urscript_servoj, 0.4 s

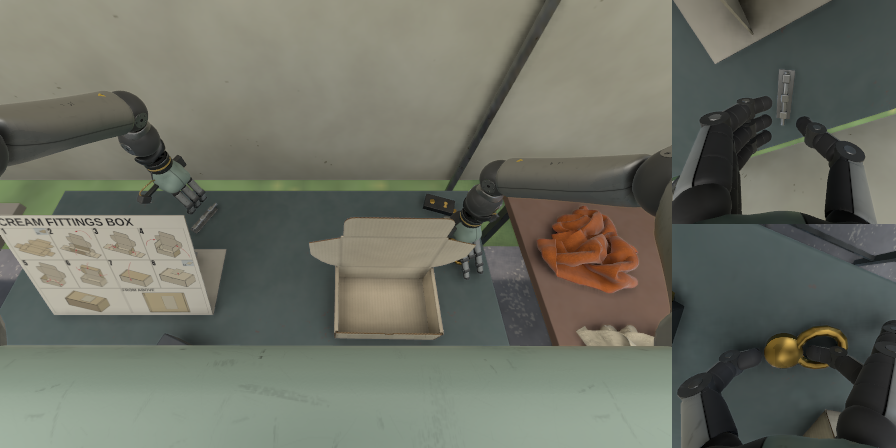R joints 74 38 -126 72 -44 1 -74, 513 -346 803, -2 -1 -100, -93 -38 2, 47, tips 0 -33 129, 23 102 129, 0 31 130, -23 103 129. L joints 83 39 -123 57 -55 16 -4, 599 419 910, -2 -2 -100, 47 88 -3, 28, tips 0 24 145, 23 -22 147, 0 -22 147, -23 -22 146. Torso joints 902. Base. Head 0 60. Camera 123 0 1612, 50 0 -87, 0 -100 0
servoj([1.2953, 0.6707, -2.1986, 1.2510, -0.7666, 0.0239, -1.2975]) # right
rq_move(160) # right
set_thumb([0.000, -0.033, 0.129]) # right
set_index([0.023, 0.102, 0.129]) # right
set_middle([0.000, 0.031, 0.130]) # right
set_ring([-0.023, 0.103, 0.129]) # right
servoj([1.4560, 0.6870, -2.1429, 0.9966, -0.9686, 0.2815, -0.0727]) # left
rq_move(198) # left
set_thumb([0.000, 0.024, 0.145]) # left
set_index([0.023, -0.022, 0.147]) # left
set_middle([0.000, -0.022, 0.147]) # left
set_ring([-0.023, -0.022, 0.146]) # left
set_torso([0.902])
set_base([0.000, 0.000, 0.0000])
set_head([0.0012, 1.0481])

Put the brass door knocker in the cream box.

servoj([1.2849, 0.6650, -2.1986, 1.2392, -0.7597, 0.0251, -1.2998]) # right
rq_move(159) # right
set_index([0.023, 0.103, 0.130]) # right
set_middle([0.000, 0.032, 0.130]) # right
set_index([0.023, -0.022, 0.146]) # left
set_middle([0.000, -0.022, 0.146]) # left
set_ring([-0.023, -0.022, 0.147]) # left
set_base([0.000, 0.000, 0.0002])
